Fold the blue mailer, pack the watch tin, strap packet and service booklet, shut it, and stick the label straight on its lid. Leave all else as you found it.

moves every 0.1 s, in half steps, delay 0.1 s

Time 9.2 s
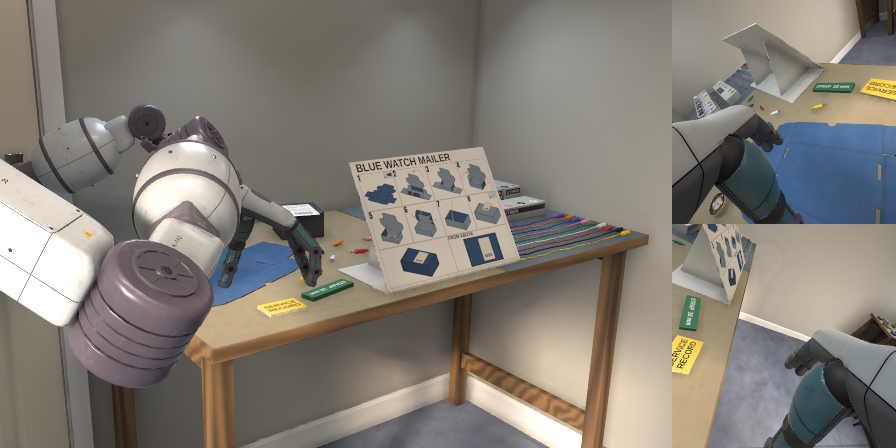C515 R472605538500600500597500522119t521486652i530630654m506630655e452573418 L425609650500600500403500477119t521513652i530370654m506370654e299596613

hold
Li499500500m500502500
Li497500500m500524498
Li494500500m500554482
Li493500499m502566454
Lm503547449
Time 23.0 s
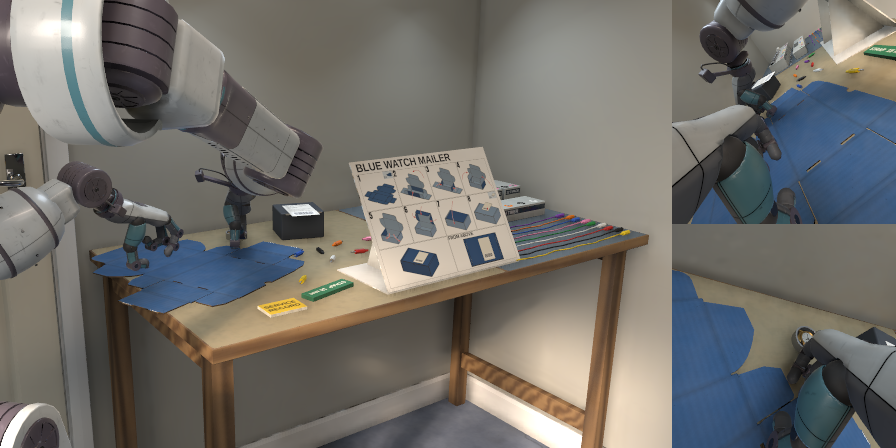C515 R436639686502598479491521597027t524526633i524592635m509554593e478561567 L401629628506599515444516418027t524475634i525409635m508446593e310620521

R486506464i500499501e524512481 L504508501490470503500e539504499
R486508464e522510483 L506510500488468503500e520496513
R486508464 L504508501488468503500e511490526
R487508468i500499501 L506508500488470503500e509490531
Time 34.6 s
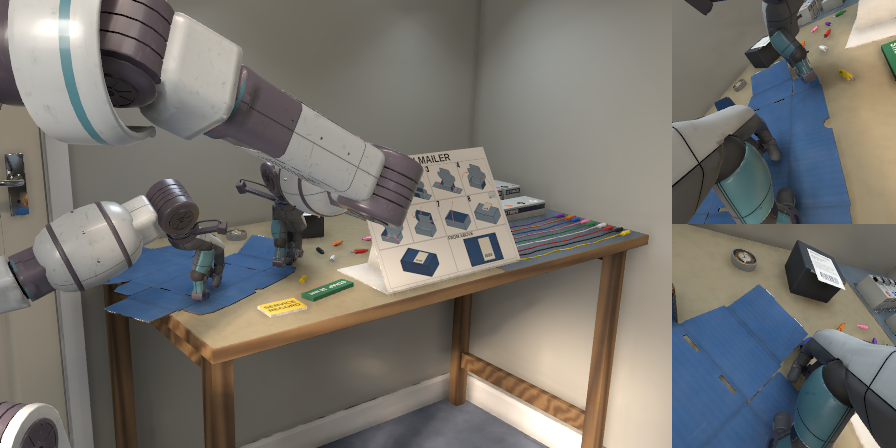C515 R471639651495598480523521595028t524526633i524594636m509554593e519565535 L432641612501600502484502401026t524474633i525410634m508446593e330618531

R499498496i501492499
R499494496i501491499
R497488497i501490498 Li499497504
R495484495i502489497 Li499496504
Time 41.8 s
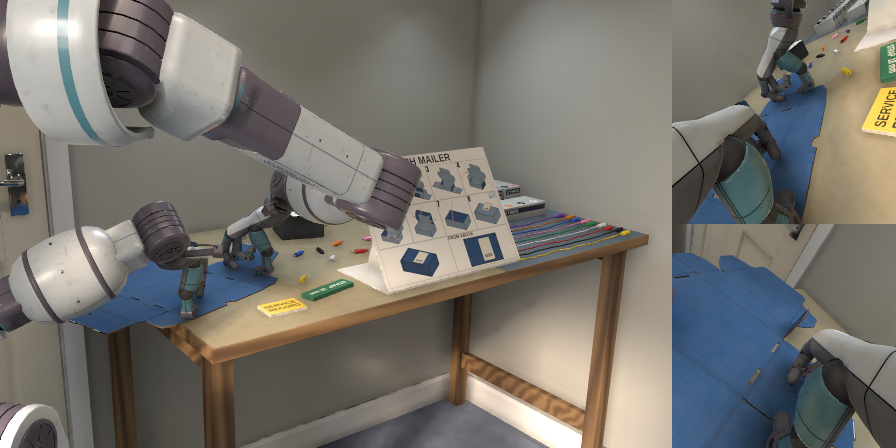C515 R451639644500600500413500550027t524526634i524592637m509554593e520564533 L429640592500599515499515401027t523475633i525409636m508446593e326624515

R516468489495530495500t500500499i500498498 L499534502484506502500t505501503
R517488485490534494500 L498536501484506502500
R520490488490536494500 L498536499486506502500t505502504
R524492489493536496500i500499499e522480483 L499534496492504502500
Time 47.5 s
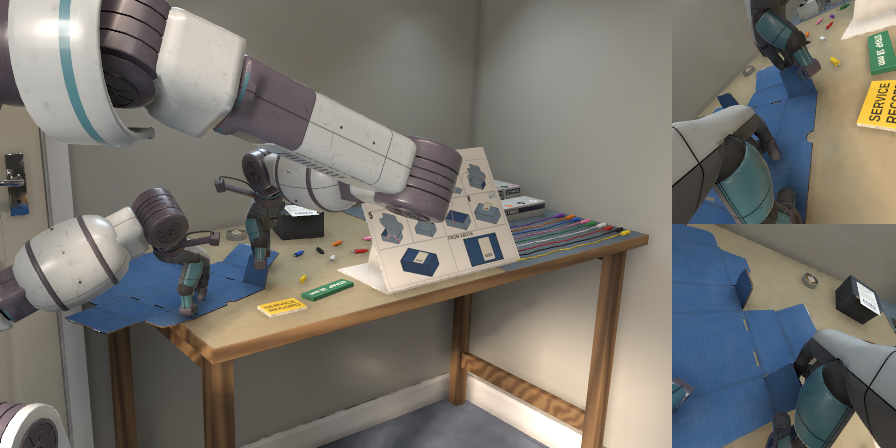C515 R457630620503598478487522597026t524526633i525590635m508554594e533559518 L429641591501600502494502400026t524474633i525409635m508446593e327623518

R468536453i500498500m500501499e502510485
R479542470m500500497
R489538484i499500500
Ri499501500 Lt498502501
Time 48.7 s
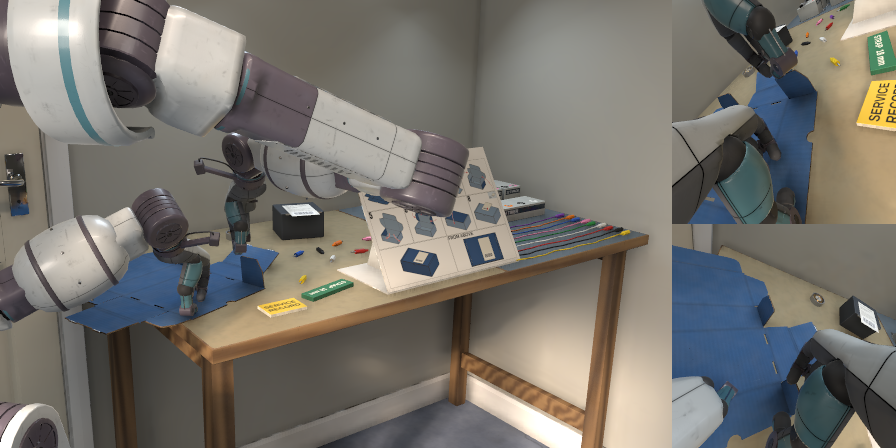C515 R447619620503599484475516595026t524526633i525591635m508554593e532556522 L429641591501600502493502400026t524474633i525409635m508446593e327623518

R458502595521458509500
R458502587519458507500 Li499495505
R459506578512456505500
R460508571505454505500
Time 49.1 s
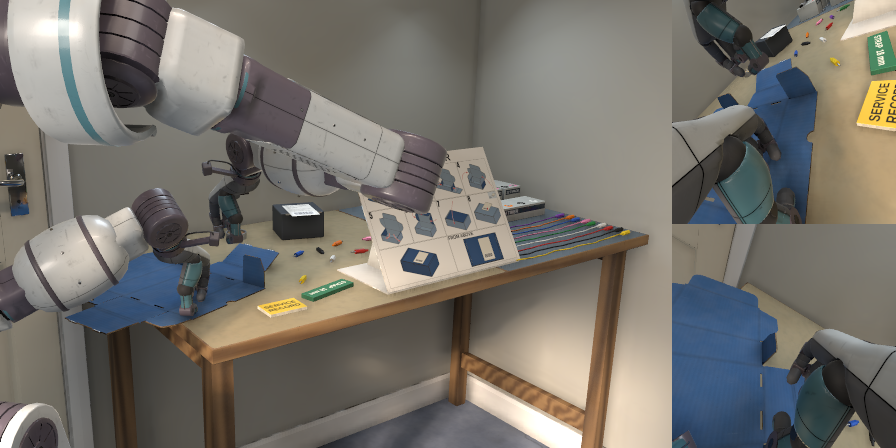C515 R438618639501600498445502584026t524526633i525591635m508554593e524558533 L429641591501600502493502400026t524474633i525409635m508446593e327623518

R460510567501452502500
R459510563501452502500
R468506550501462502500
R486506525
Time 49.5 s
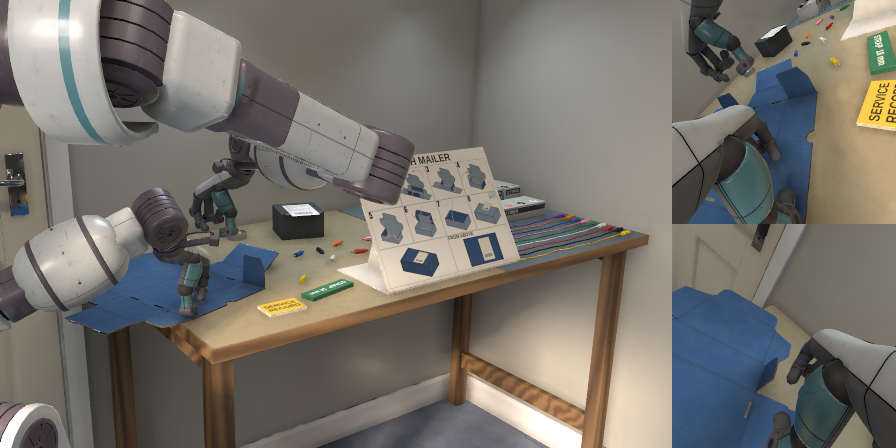C515 R429619652500600500420501560026t524526633i525591635m508554593e512558547 L429641591501600502493502400026t524474633i525409635m508446593e327623518

Lt499501502
R504504501500500500500 Li499494506
hold
hold
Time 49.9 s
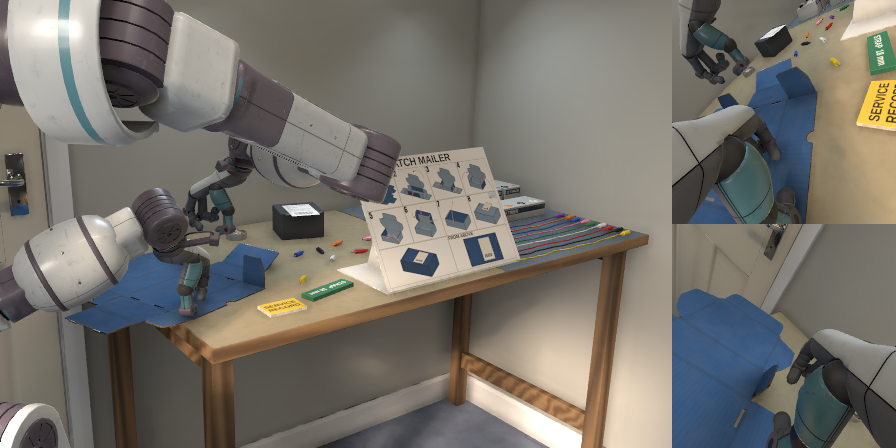C515 R428619654500600500417501556026t524526633i525591635m508554593e511558548 L429641591501600502493502400026t524474633i525409635m508446593e327623518

Lt500502501e487494514
Le472484541
Le463474560
Le464470566
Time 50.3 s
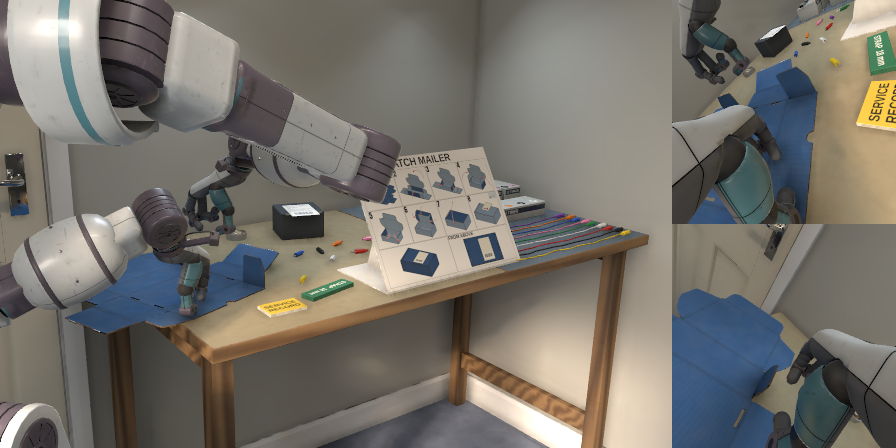C515 R428619654501600500417501556026t524526633i525591635m508554593e511558548 L429641591502600502493502400026t524474633i525409635m508446593e322619526

Le467466567
Le471464566
Le474462563
L498538494e478460562
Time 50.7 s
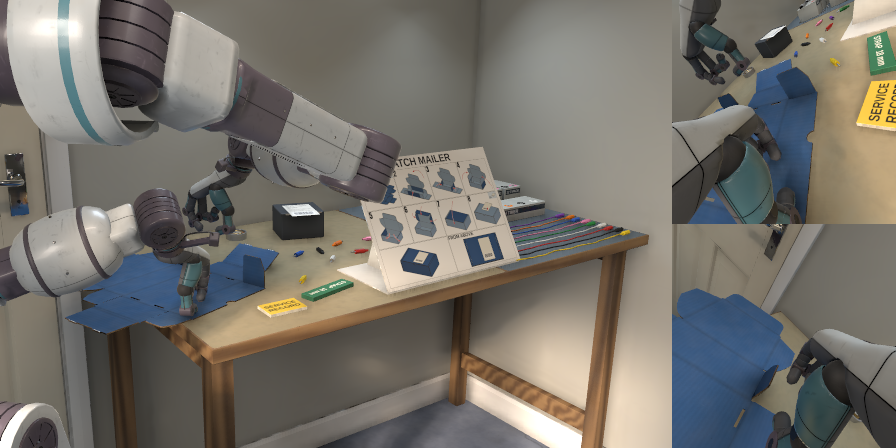C515 R428619654501600500417501556026t524526633i525591635m508554593e511558548 L429641592502600503493503400026t524474633i525409635m508446593e316611541

Le480458562
Li499494505e484456561
Lt500503502e487454560
Le491454557
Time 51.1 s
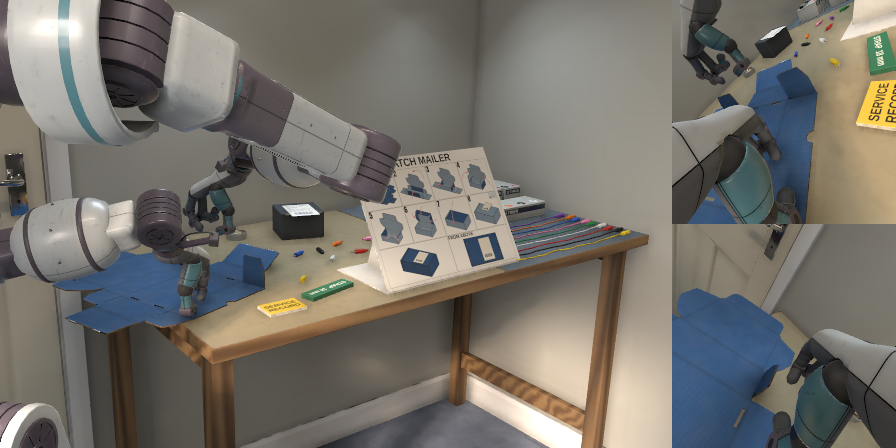C515 R428619654501600500417501556026t524526633i525591635m508554593e511558548 L429641591502600503493503400026t524474633i525409635m508446593e312601555

Le495452555
Le499450554
Le502448551
Le505448548
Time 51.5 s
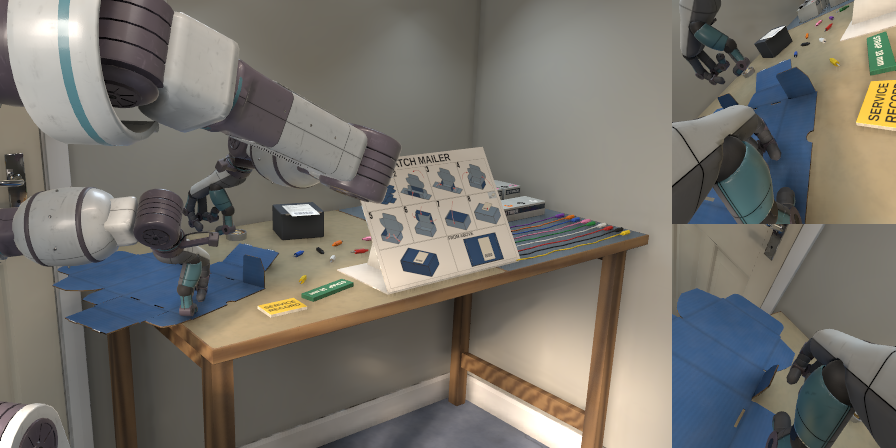C515 R428619654501600500417501556026t524526633i525591635m508554593e511558548 L429641591502600502493503400026t524474633i525409635m508446593e311589567

Le507448548
Le511446547
Le514446544
L496538495t500504502e512464528
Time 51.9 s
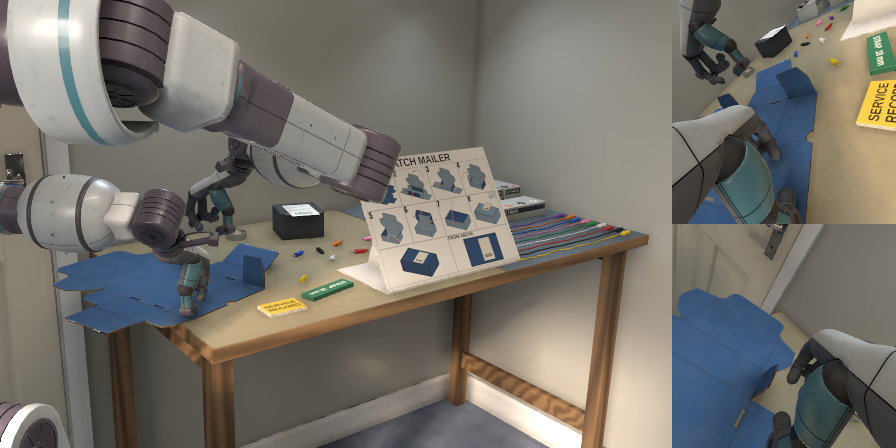C515 R428619654501600500417501556026t524526633i525591635m508554593e511558548 L429641592502600502493502400026t524474633i525409635m508446593e313576578

Li499494506
hold
hold
L496532495
L491496496493502506500
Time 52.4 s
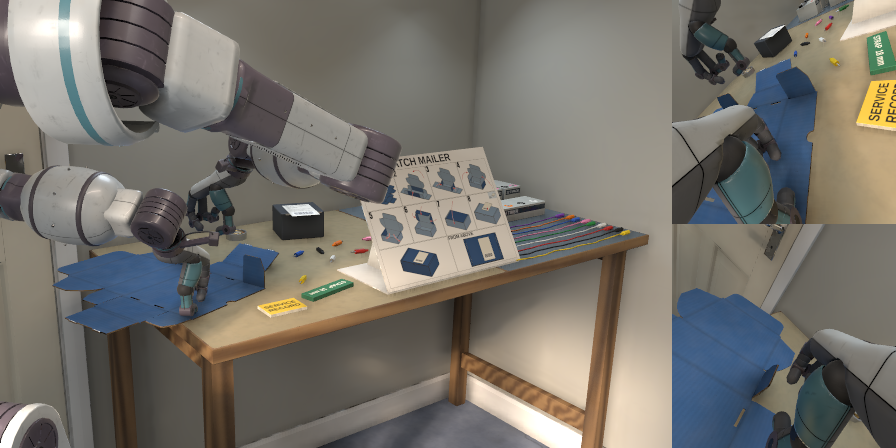C515 R428619654501600500417501556026t524526633i525591635m508554593e511558548 L429640592502600502493502400027t524474633i525409635m508446593e313574580

L479460498495504505500e478474512
L450452508508512498500t500499500e436458509
L425462513523524492500t500497499i500503497e393454495
R495506495500500500500 L405486510528528488500i501505495e366460475
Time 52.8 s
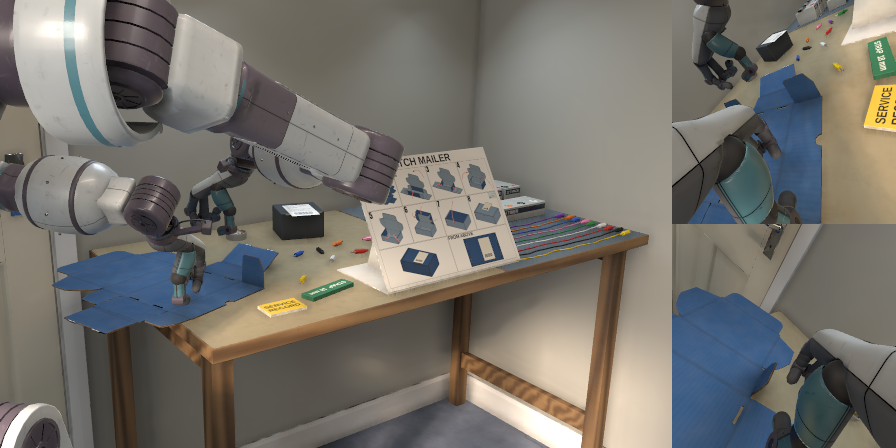C515 R429619655500600500417500556026t524526633i525591635m508554593e511558548 L423633593502600506486507401032t524477635i524403641m508446593e300567581

L399492511528528488500i501505496e356462461
L398494514528528488500t500500499e355458449
R502510499 L399498511528530488500i500501499e356458436
L399498511530530488500e358458423
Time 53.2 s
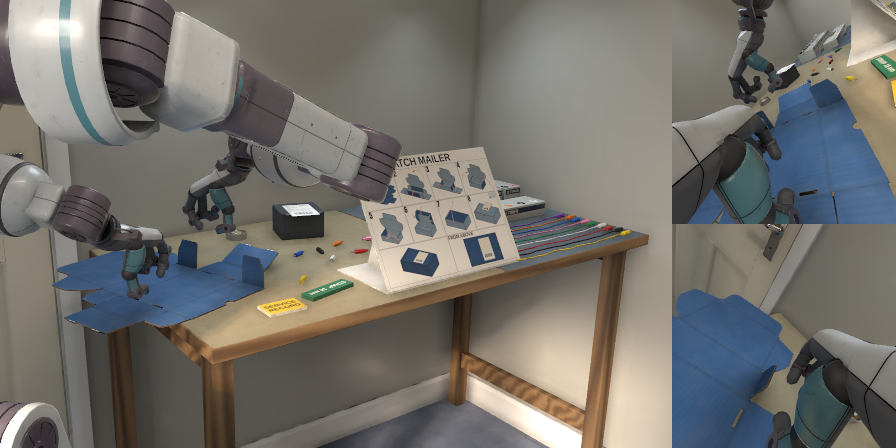C515 R428619654500600500417500556026t524526633i525591635m508554593e511558547 L402630597514595527468530410027t524474633i525409636m508446593e270558571

L397498510530528488500e368458412
L400502507529528486500e380462405
L409514502528528488500e400472408
L432550496517520493500e444500433
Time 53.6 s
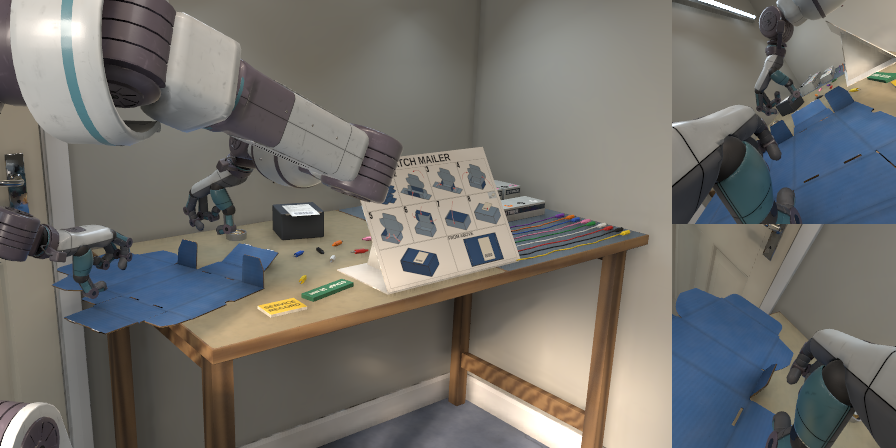C515 R428619655500600500417500556026t524526633i525591635m508554593e511558547 L381628600529586543454552428027t524474633i525409635m508446593e245550552

L459578493507508496500e481524462
L484560494
L495524497
hold
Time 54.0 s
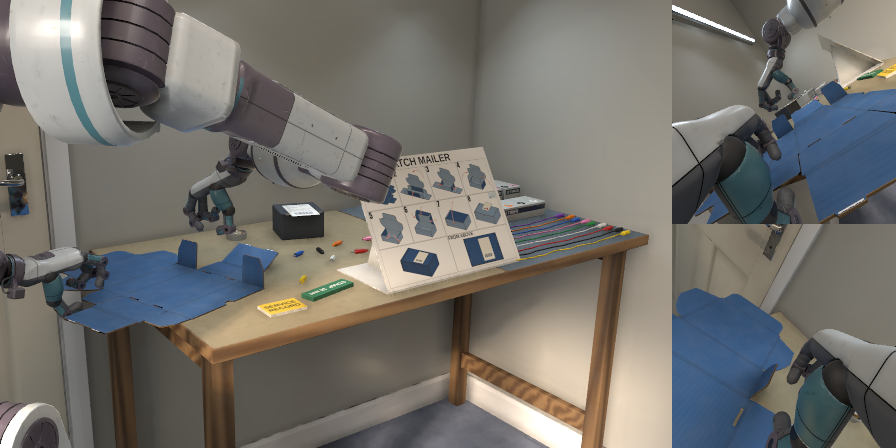C515 R428620655500600500417500556026t524526633i525591635m508554593e511558547 L374640599534582546451557434027t524475633i525409635m508446593e243553547

hold
hold
hold
L500504500
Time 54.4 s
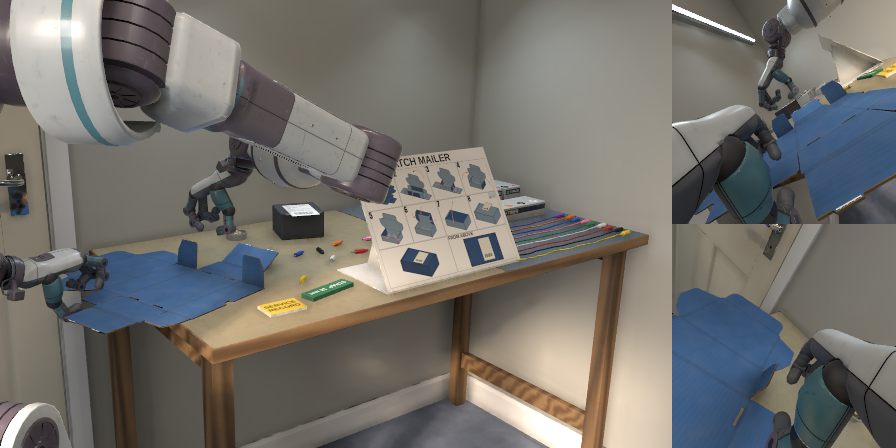C515 R428620654500600500417500556026t524526633i525591635m508554593e511558547 L374639599533582546451557434027t524475633i525409635m508446593e243553547

L499504498
hold
hold
hold
L508500512
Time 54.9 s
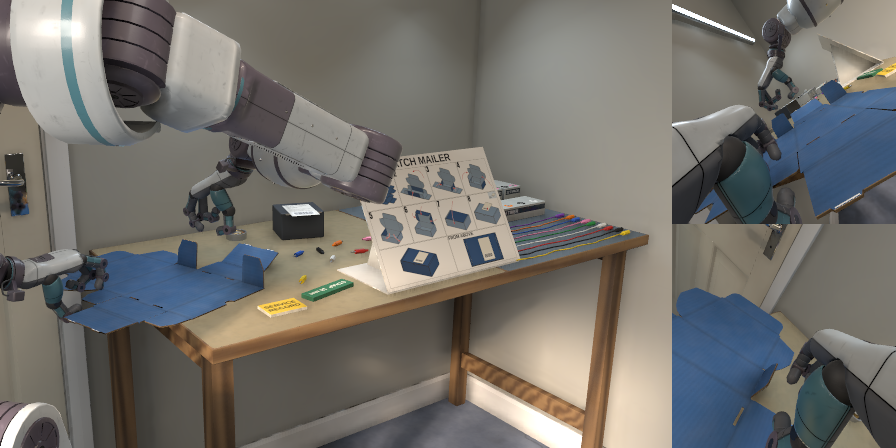C515 R428620654500600500417500556026t524526633i525591635m508554593e511558547 L374640599533582546451557434027t524475633i525409635m508446593e243553547

L515500525
L521500531
L524500533e522502525
L524502535e522500527
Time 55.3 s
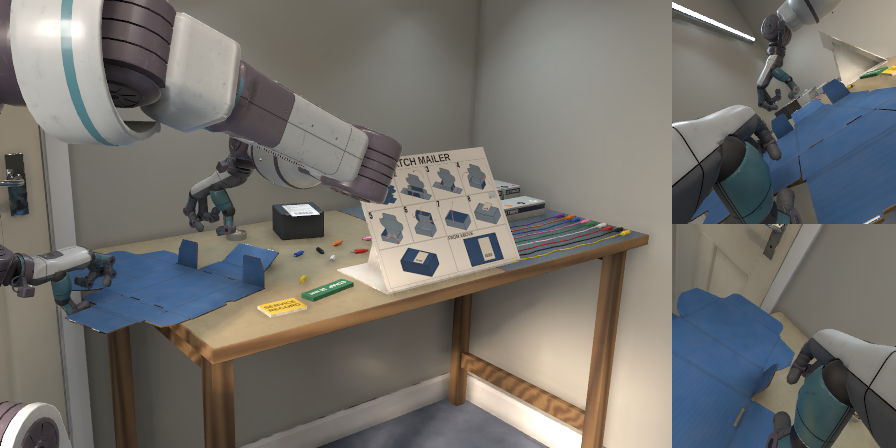C515 R428620654500600500417500556026t524526633i525591635m508554593e511558547 L377639605533582546451557434027t524475633i525409635m508446593e246554551

L524502535e524502527
L524500535
R500504500500498500500 L523500537
R502516506500486500500 L525500537
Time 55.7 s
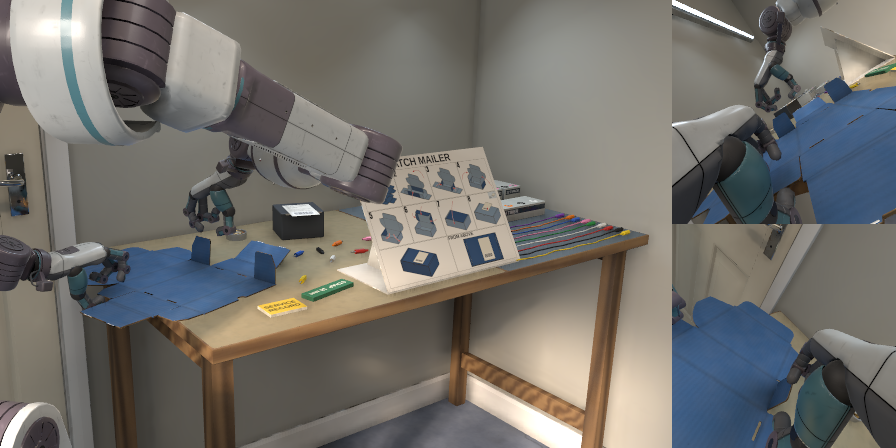C515 R428620654500600500417500556026t524526633i525591635m508554593e511558547 L383639613534582546451557434027t524475633i525409635m508446593e251555556

R505532509500474500500e478506517 L524502535
R506542513500468500500 L524502535
R504540515500466500500 L522500535e523498525
R503544512500470500500 L514500521t500499500
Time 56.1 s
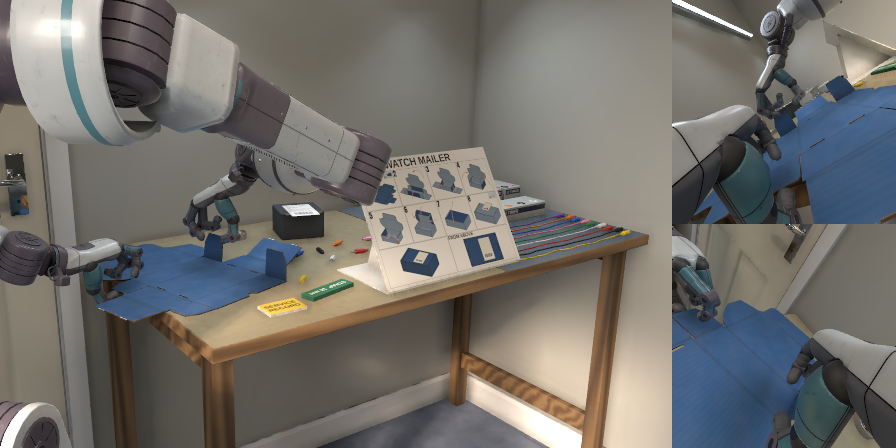C515 R429628657500600500407500536026t524526633i525591635m508554593e504560552 L388640620534582546451557434027t524475633i525409635m508446593e257556561

R502552508500476500500 L504500507
R503560503500486500500
R501560502
R501552502
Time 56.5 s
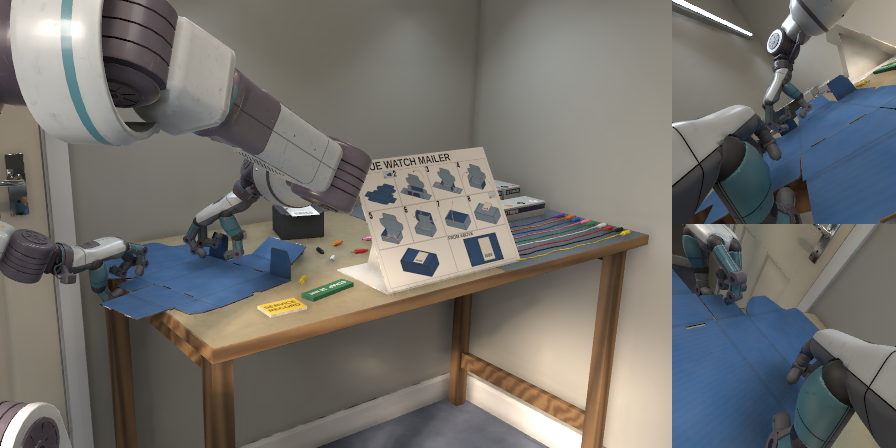C515 R429640658500600500403500525026t524526633i525591635m508554593e497565554 L388639621533582546451557434026t524474633i525409635m508446593e257556562

R500542500
R503534497
Rt499500501i499501502 Lt500501500
Rt500501501i500500502m500500499
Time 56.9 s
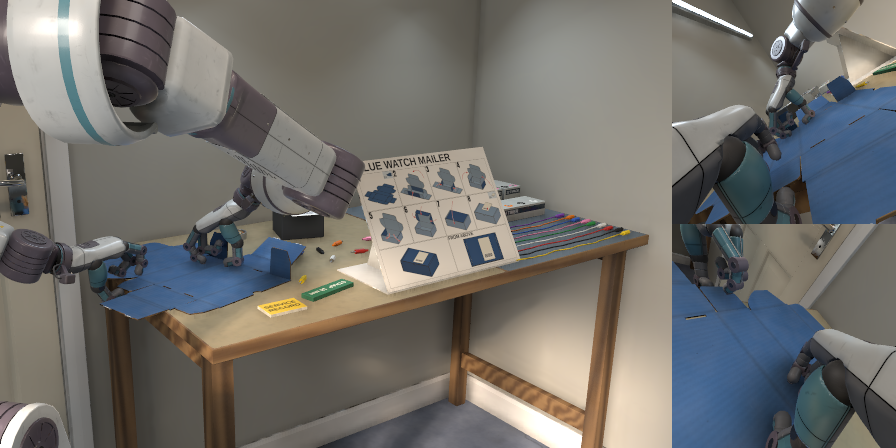C515 R429641658499600501403499526026t524526632i525591633m508554593e495566554 L388640620533582546451557434026t524474633i525409635m508446593e257556562

Rt500503501i500498502m500500496
Ri500497501
Rm500500496
Rm500500496 L500498508
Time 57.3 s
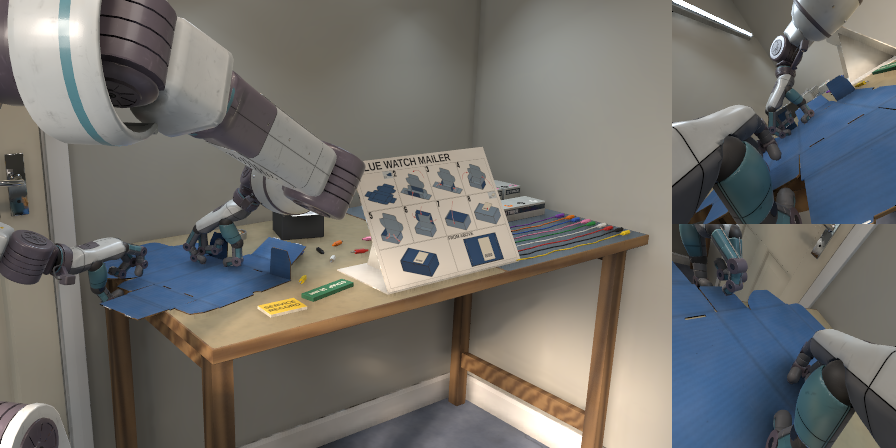C515 R429641658500600501403500526025t524527631i525590632m508554589e496566554 L388640620533582546451557434027t524475633i525409635m508446593e257556562

Ri500498502m500500496 L501496510
Rm500500496 L503496510
Rm500500496 L502498508
Rm500500496
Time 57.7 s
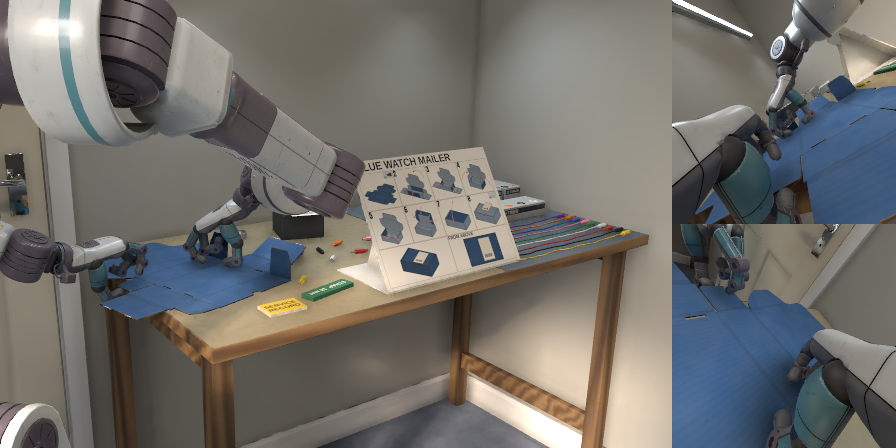C515 R429641658500600501403500526024t524528631i525590632m508554584e496566554 L388639621533582546451557434027t524475633i525409635m508446593e257556562

Rt500501501
Rm500501498
Ri500499502m500501500 L500506506
L498516507
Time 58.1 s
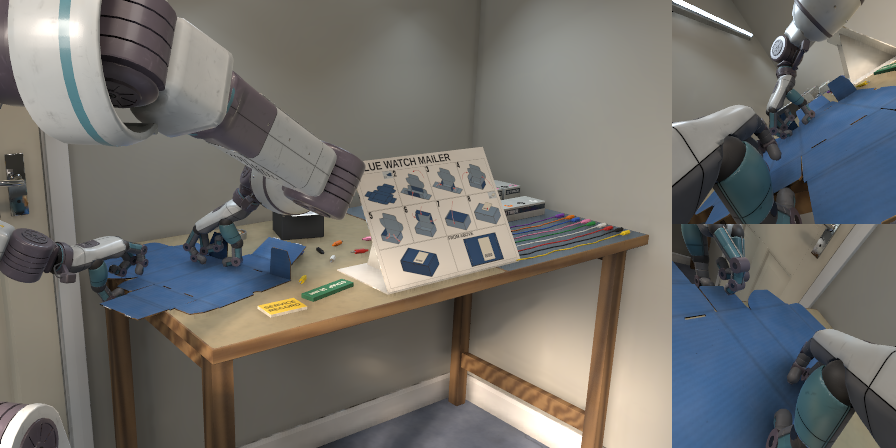C515 R429641659500600501403499526023t524528631i525590632m508555581e496566554 L388639621533582546451557434027t524475633i525409635m508446593e257556562

Rt500500502m500500502 L506520515
L518516526
Rt500499502m500499502 L518506528493500504500
L512498520486500510500
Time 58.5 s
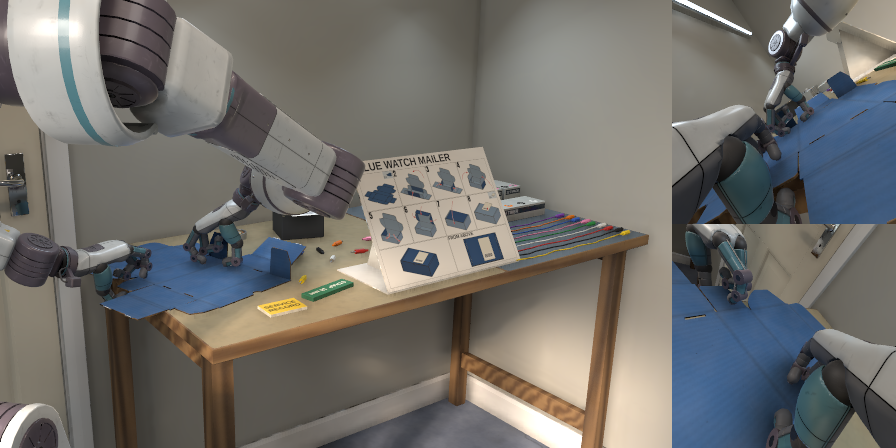C515 R429641659500600501403500526023t524529631i525590632m508555583e496566554 L391642625533583544451555433027t524475633i525409635m508446593e261557564

Rm500500502 L506492513483500513500e515450539
Re498504499 L505492509481500516500
Ri500500503m500500502 L508490512480500516500
L508488514476500517500
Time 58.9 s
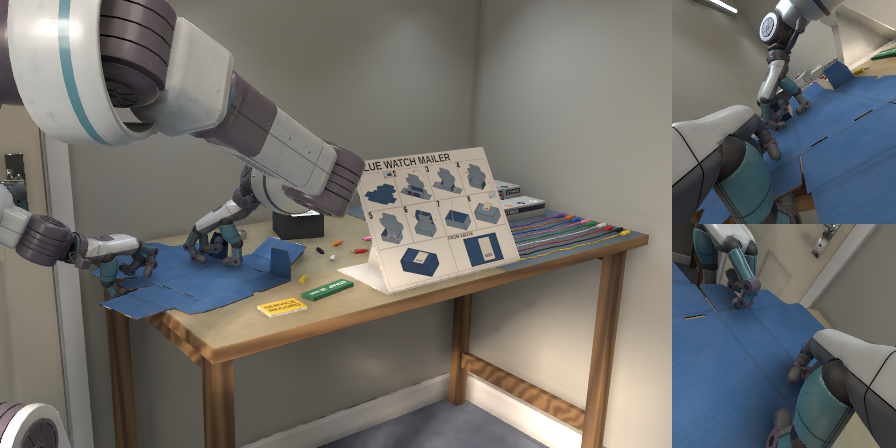C515 R429641659500600501403500526023t525528631i525590632m508555585e496566554 L391641626524591533446541427027t524475633i525409635m508446593e265547572

R503532497 L508488514476500517500t500499500
Rm500500501 L508486514476500519500
Rm500500502 L514476521483500513500
L524462533491500507500e534442534
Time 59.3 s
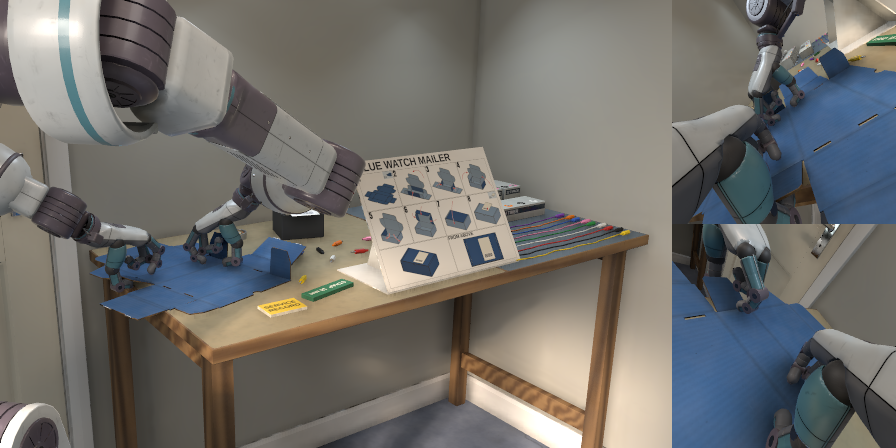C515 R429641659500600501403499526023t525528631i526589632m508554587e496566554 L393637628514597519442523422027t524474633i525409635m508446593e272533581

R503532497t499498502m500500502 L533466545e538456533
Ri499501503 L541474557e546468533
L543496559
Rm500500501 L541512559
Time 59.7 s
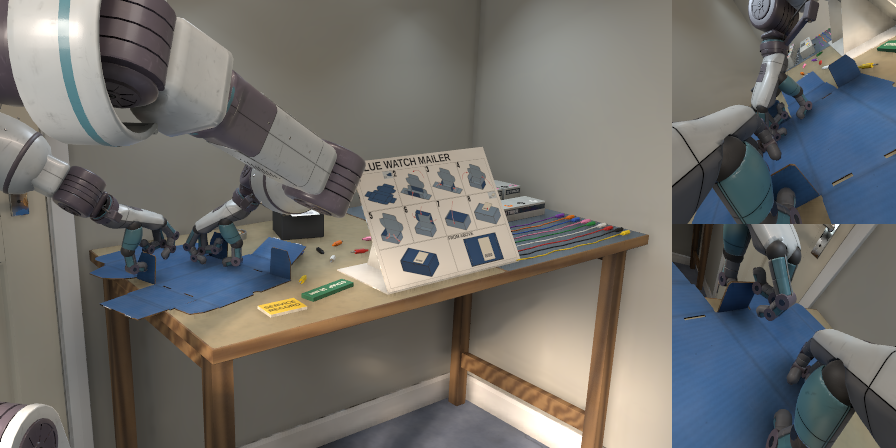C515 R429641659500600501403499526023t524528632i525589632m508554589e496566554 L402632639513598517442522421027t524474633i525409635m508446593e281527588

L534532547
Rm500500501 L524540533
Rm500500501 L514530519
Le507504502
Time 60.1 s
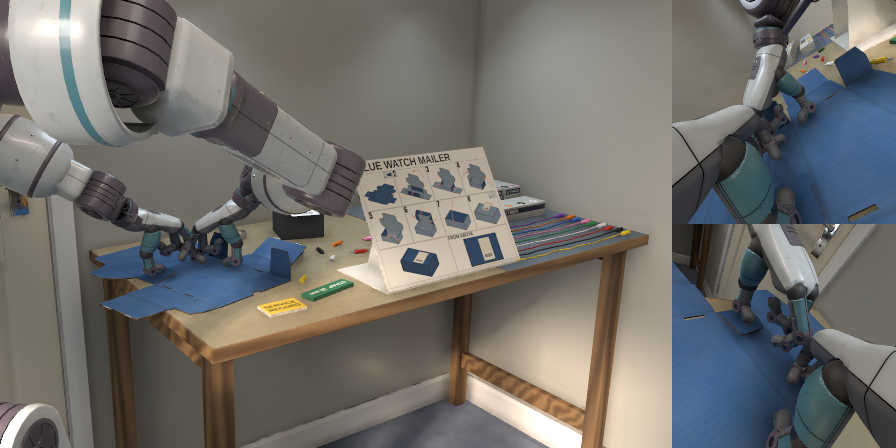C515 R429641659500600500403499526023t524528631i525589632m508554590e496566555 L406637644513598517442522421026t524474633i525410635m508446593e288531590

L500476506t501500500
L499434502
L499412482e477432500
L502420456e479438498
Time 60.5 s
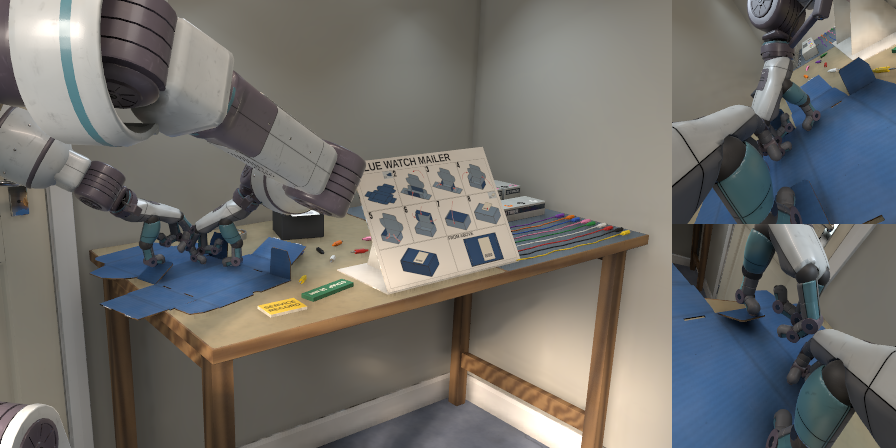C515 R429641659499600500403499526023t524528631i525589632m508554590e496566554 L406625643513598518442522421026t525474633i525410635m508446593e285523591

R510508493499502498500m500500501 L509452427498502501500e480470495
R520478484499506498500 L514480409e484500494
R540470470500518500500t500498501m500500503 L515494398500504500500e490514493
R554474456500528500500t500499500 L516490394e494516493
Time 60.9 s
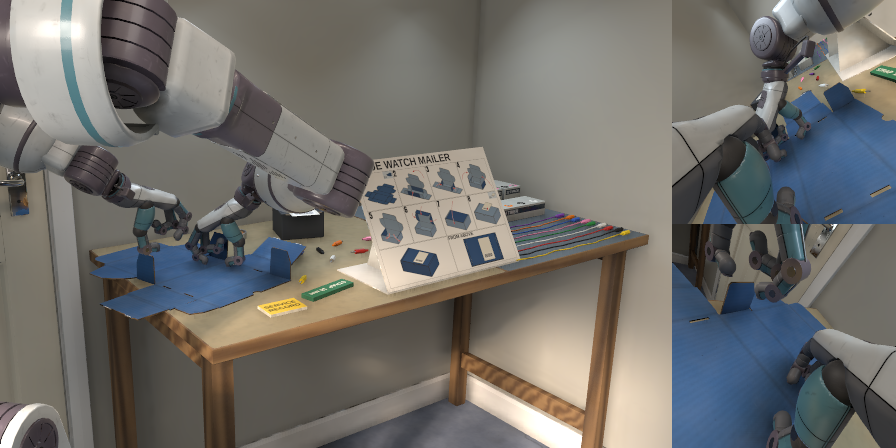C515 R433638656500600500405500532025t524526633i525591635m508554591e504564550 L408618625513597518441522422026t525474633i525409635m508446593e281521589

R553506450500528500500 L503504391505502495500e481538484
R538536458501520502500 L481520395511502489500e457570466
R520544482501512502500 L458530410520500484500e433590444
R505544496 L444538418527500478500e421600424
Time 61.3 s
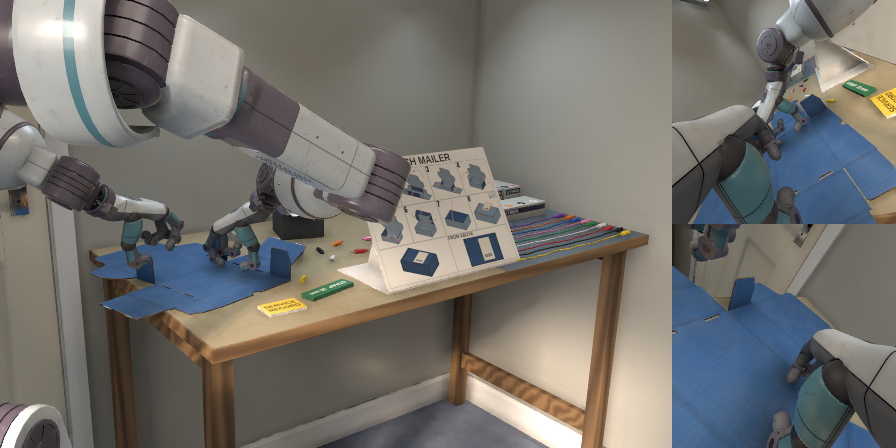C515 R442641648499600501412499547025t524526633i525589634m508554593e514565539 L404621601522593529443536426026t525474633i525409635m508446593e273533582

R499538498498500499500 L439548422528500475500e418602413
Ri499502502 L442558425528500475500e427600410
Ri499503502 L458574447522500481500e458584431
Ri499503503 L478594475e491566461
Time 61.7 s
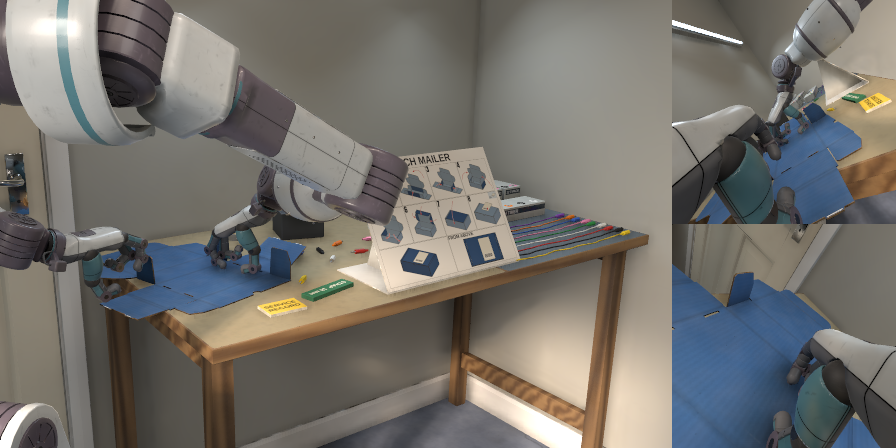C515 R442641648499600501412499547025t524526632i525589633m508554593e513565540 L394633588535582545450557435026t525474633i525409635m508446593e259552566

Rt500499502 L492576494e506542484
Ri499503504 L498536501
Rt500499503i499504505
hold
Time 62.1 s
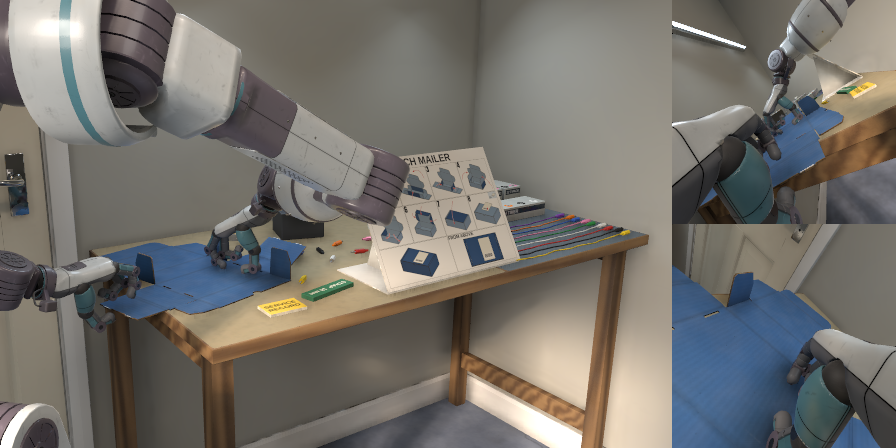C515 R442641648499600501412499547025t524526632i525589633m508554593e513565540 L393640587535582545450557435026t525474633i525409635m508446593e260558564

hold
Ri498505505
Rt500498503 L502504506
Ri498506505 L502506506
hold
Ri498507505
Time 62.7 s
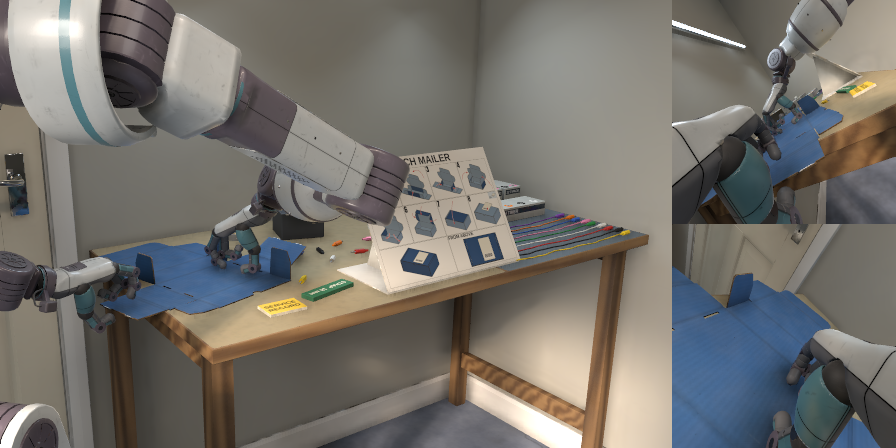C515 R442641648499600501412499547025t524526633i525589634m508554593e514565540 L393641587535582545450557435026t525474633i525409635m508446593e260558564

Ri498508505
hold
Ri498509505 L502502508
Rt501497502 L508500512
Ri498510505 L513500517
L512498520
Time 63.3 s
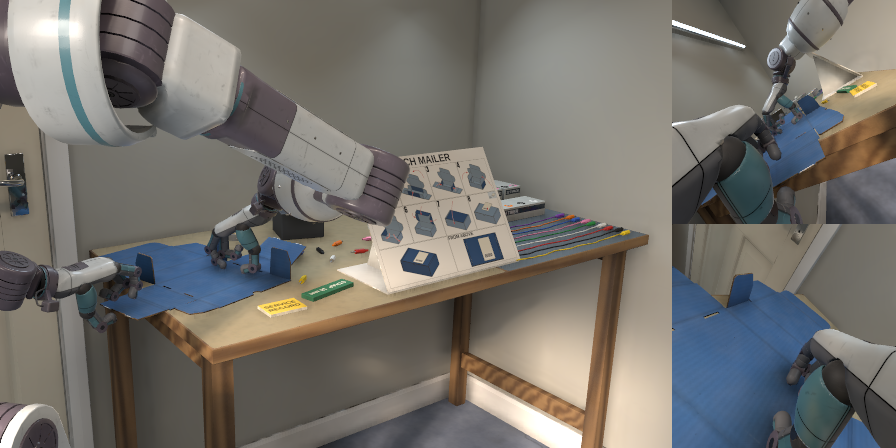C515 R442641648499600501412499547025t524526633i525589634m508554593e514566540 L395640589535582545450557435026t525474633i525409635m508446593e261558564

L509494516
Ri498511506 L507484510
L507474510t499501501e500482508
Ri498512506 L508464514e499476513
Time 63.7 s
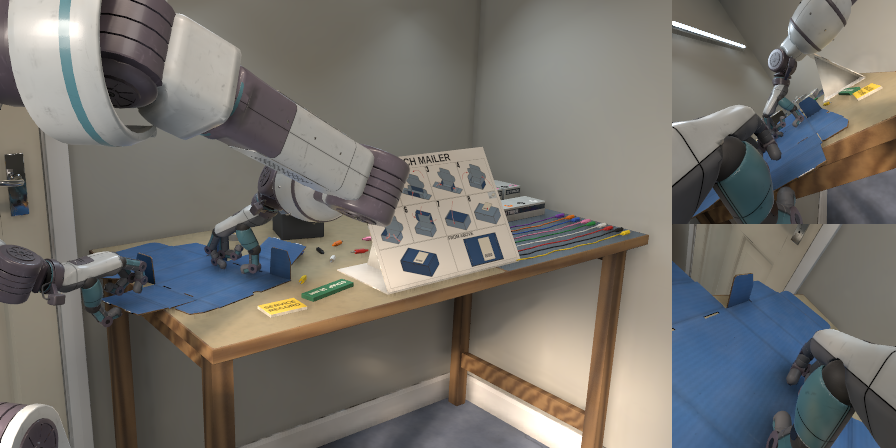C515 R442641648499600501412498547025t524526633i525589634m508554593e514565540 L396637591535582545450557435026t525474633i525409635m508446593e262556566

Rt501496503 L512458520e500474515
Ri498513506 L517458524e503476518
L522456535e510474520
Rt501496502 L528464540t500499500e517478522
